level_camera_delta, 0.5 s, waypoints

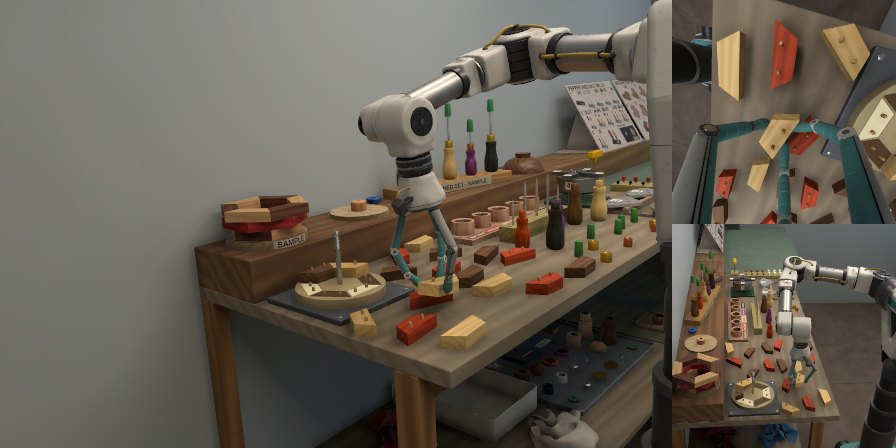R 151 345 1016, 13 99 8, -49 0 87, 36, tips 0 -31 199, 17 11 199, -19 12 199. Base. Camera 403, -2 22 98, 100 7 0

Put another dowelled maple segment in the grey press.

R450480530501633500485t500508498i499492499m499494499 B500500500
